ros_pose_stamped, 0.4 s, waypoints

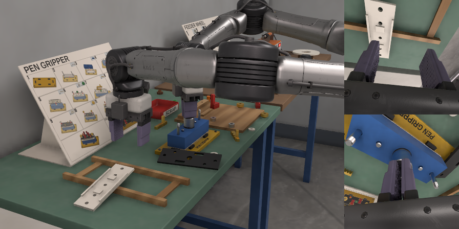R 546 -117 101, 0 0 -100, -45 89 0, 5. L 643 188 138, 0 0 -100, -95 31 1, 62. Base. Camera 379 1118 518, 16 -93 -32, -99 -17 0
right_pose: {position: {x: 0.5456, y: -0.1172, z: 0.1011}, orientation: {x: 0.233, y: -0.973, z: -0.002, w: 0.001}}
right_gripper: {position: 0.0049}
left_pose: {position: {x: 0.6434, y: 0.1881, z: 0.1378}, orientation: {x: 0.588, y: -0.809, z: -0.003, w: 0.001}}
left_gripper: {position: 0.0619}
base: {forward: 0.0000, left: 0.0000, turn_left: 0.000}

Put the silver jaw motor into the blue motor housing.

right_pose: {position: {x: 0.5458, y: -0.1171, z: 0.0828}, orientation: {x: 0.233, y: -0.972, z: 0.003, w: 0.001}}
right_gripper: {position: 0.0005}
left_pose: {position: {x: 0.6435, y: 0.1878, z: 0.1381}, orientation: {x: 0.587, y: -0.809, z: -0.005, w: -0.002}}
base: {forward: 0.0000, left: 0.0001, turn_left: 0.000}
